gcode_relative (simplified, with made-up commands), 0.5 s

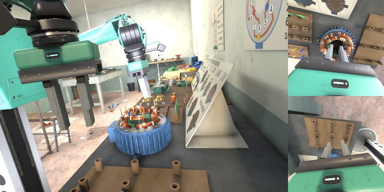R 568 -343 1033, 1 0 -100, -96 -26 -1, 32. L 611 4 987, 14 0 -99, -1 -100 0, 21. Base. Camera 749 -571 1122, -25 94 -23, 97 22 -13

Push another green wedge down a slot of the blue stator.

T1 G91 G1 X0.4 Y0.4 Z-0.1
T2 G91 G1 X30.5 Y111.5 Z-12.8
